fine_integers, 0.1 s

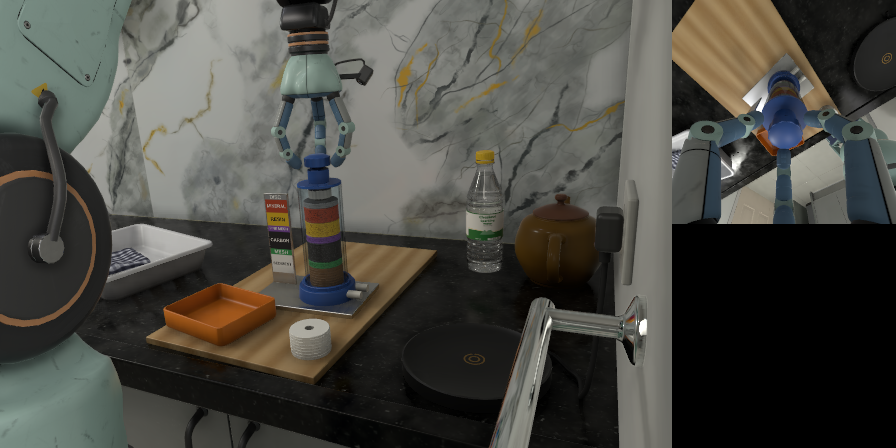R 526 -100 246, -1 0 -100, -100 -4 1, 53, tips 0 -35 147, 30 17 147, -30 17 147. Base. Camera -265 -252 369, 95 16 -28, 14 -99 -7
52583,-10036,24636,22603,-21720,-143,5272,0,-3451,14660,2981,1697,14655,-2981,1690,14655,0,0,0

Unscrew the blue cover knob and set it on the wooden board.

52574,-10033,24649,22641,-21677,-151,5152,0,-3198,14658,2799,1602,14659,-2799,1596,14659,4,2,0
